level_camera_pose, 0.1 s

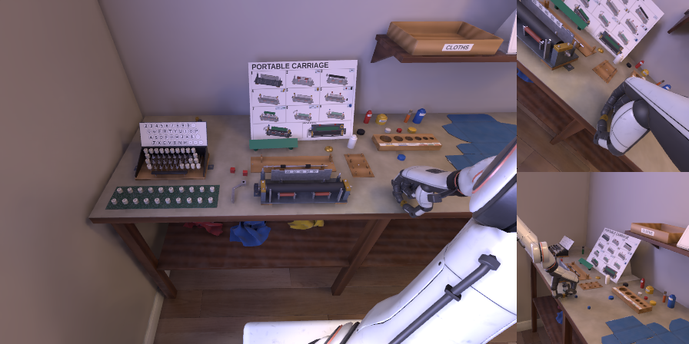R 458 630 478, 0 100 0, -19 0 98, 0, tips 24 49 153, 26 81 156, 9 62 98, -14 57 87, -30 56 78. Base. Camera 628, 0 71 71, 100 0 0
R614657370500600500481500598000t500500500i500500500m500500500r500500500l500500500 B500500500

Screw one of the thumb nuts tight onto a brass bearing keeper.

Rt501503499i501497499m500500496r500501496l500501497
